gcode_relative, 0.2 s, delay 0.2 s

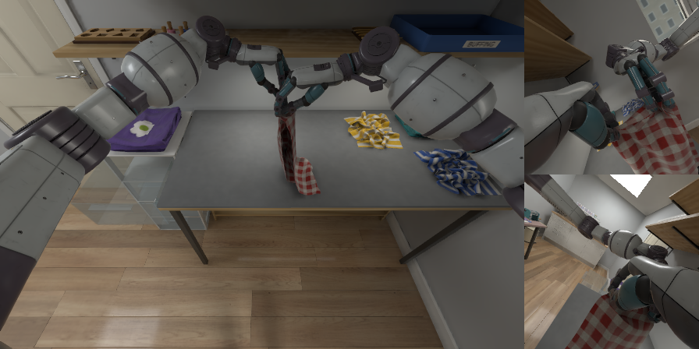R 695 -79 1158, 2 40 -92, 6 91 40, 0, tips 25 77 143, 30 89 154, 4 57 153. L 816 -62 1171, -1 -50 -87, -1 87 -50, 0, tips 23 -41 154, 29 -61 154, 10 -59 154. Base. Head 0 49. Camera 162 -1 1494, 66 0 -75, 0 -100 0

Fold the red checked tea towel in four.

T1 G91 G1 X0.7 Y21.0 Z-17.0 A-1.2 B0.0 C0.3 S0.0
T2 G91 G1 X0.3 Y20.9 Z-17.4 A0.2 B0.0 C0.1 S0.0
